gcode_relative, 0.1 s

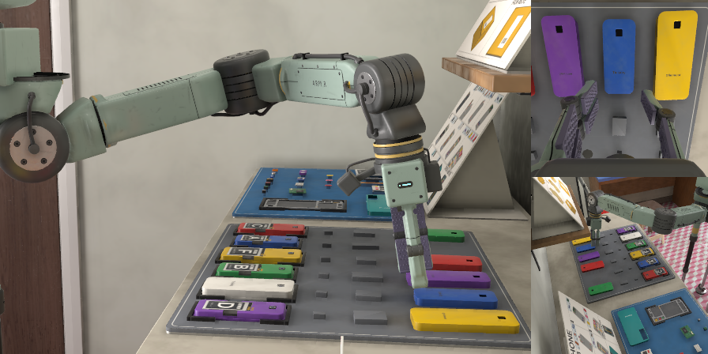R 787 -225 55, 18 -2 -98, -14 -99 0, 60. Base. Camera 551 -1239 369, 3 98 -19, 100 -3 1

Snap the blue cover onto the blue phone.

G91 G1 X10.9 Y-1.6 Z-1.5
